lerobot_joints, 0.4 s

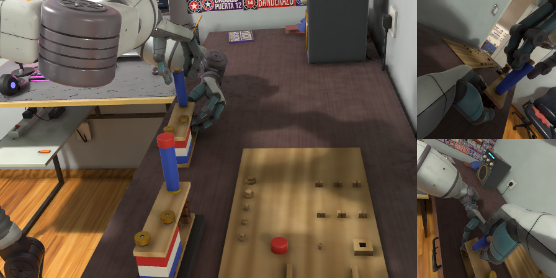R joints 86 18 -93 109 41 -70 65, 571 194 181, -1 -1 -100, 83 55 -1, 42, tips 21 27 153, 34 88 155, 9 89 154. L joints 54 45 -67 65 142 -74 -34, 581 199 44, -69 -61 -38, -67 74 1, 37, tips 22 -28 153, 30 -85 154, 6 -87 154. Torso joints 549. Base. Camera 666 -1069 634, -2 89 -46, 100 -2 -10
{"right_j1.pos": 85.8, "right_j2.pos": 18.1, "right_j3.pos": -93.1, "right_j4.pos": 109.4, "right_j5.pos": 40.8, "right_j6.pos": -70.2, "right_j7.pos": 64.8, "right_grip.pos": 35, "right_thumb_x.pos": 21.4, "right_thumb_y.pos": 26.5, "right_thumb_z.pos": 152.8, "right_index_x.pos": 33.7, "right_index_y.pos": 88.4, "right_index_z.pos": 154.8, "right_middle_x.pos": 9.0, "right_middle_y.pos": 88.9, "right_middle_z.pos": 154.3, "left_j1.pos": 53.9, "left_j2.pos": 44.8, "left_j3.pos": -66.6, "left_j4.pos": 65.4, "left_j5.pos": 141.8, "left_j6.pos": -74.0, "left_j7.pos": -34.0, "left_grip.pos": 31, "left_thumb_x.pos": 22.1, "left_thumb_y.pos": -28.1, "left_thumb_z.pos": 153.0, "left_index_x.pos": 29.9, "left_index_y.pos": -84.7, "left_index_z.pos": 154.0, "left_middle_x.pos": 6.3, "left_middle_y.pos": -87.0, "left_middle_z.pos": 153.8, "t1.pos": 548.9, "forward.pos": 0.0, "left.pos": 0.0, "turn_left.pos": 0.0}

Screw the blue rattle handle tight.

{"right_j1.pos": 91.6, "right_j2.pos": 21.3, "right_j3.pos": -98.0, "right_j4.pos": 103.6, "right_j5.pos": 66.9, "right_j6.pos": -45.4, "right_j7.pos": 19.7, "right_grip.pos": 34, "right_thumb_x.pos": 21.3, "right_thumb_y.pos": 27.7, "right_thumb_z.pos": 152.9, "right_index_x.pos": 33.8, "right_index_y.pos": 88.7, "right_index_z.pos": 154.8, "right_middle_x.pos": 9.1, "right_middle_y.pos": 88.7, "right_middle_z.pos": 154.5, "left_j1.pos": 53.9, "left_j2.pos": 44.8, "left_j3.pos": -66.6, "left_j4.pos": 65.4, "left_j5.pos": 141.8, "left_j6.pos": -73.9, "left_j7.pos": -34.0, "left_grip.pos": 19, "left_thumb_x.pos": 24.5, "left_thumb_y.pos": -44.2, "left_thumb_z.pos": 149.9, "left_index_x.pos": 30.2, "left_index_y.pos": -75.8, "left_index_z.pos": 151.8, "left_middle_x.pos": 6.4, "left_middle_y.pos": -80.6, "left_middle_z.pos": 151.3, "t1.pos": 549.0, "forward.pos": 0.1, "left.pos": 0.0, "turn_left.pos": 0.0}
